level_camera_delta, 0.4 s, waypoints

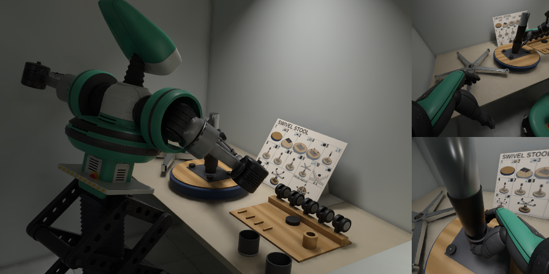R 62 625 1775, -41 74 53, 79 0 61, 53, tips 15 13 124, 24 81 125, 6 81 125, -10 43 56, -22 42 51. L -421 532 1949, 24 88 -42, -86 0 -50, 96, tips 15 12 123, 21 -106 124, 4 -106 125, -12 -107 122, -28 -104 102. Base. Camera 761, 2 29 96, 100 -5 0

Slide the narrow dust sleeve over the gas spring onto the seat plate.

R500510500499499500485t501523496i499487498m500490498r500499500l500500500 L500499500500500501500 B500500500
